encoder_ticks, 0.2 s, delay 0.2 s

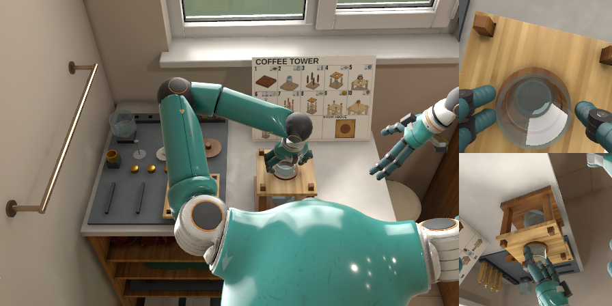R joints 61 86 -21 131 -61 76 79, 328 -171 1133, 14 53 -84, -97 24 0, 126, tips 0 -75 146, 12 74 147, -12 74 147. L joints 107 47 -87 124 -99 82 26, 391 63 992, 32 7 -95, 26 -96 2, 70, tips 0 44 145, 12 -43 146, -12 -43 146. Torso joints 484. Base. Camera -471 95 1971, 67 10 -74, 11 -99 -4
2745,3031,1805,3535,1355,2913,2943,126,0,-75,146,12,74,147,-12,74,147,3262,2578,1062,3454,923,2983,2345,70,0,44,145,12,-43,146,-12,-43,146,484,0,0,2048

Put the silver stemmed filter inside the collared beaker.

2748,3029,1803,3535,1353,2914,2946,126,0,-75,146,12,74,147,-12,74,147,3279,2644,1096,3458,992,2997,2266,64,0,39,145,12,-39,146,-12,-38,146,484,0,0,2048
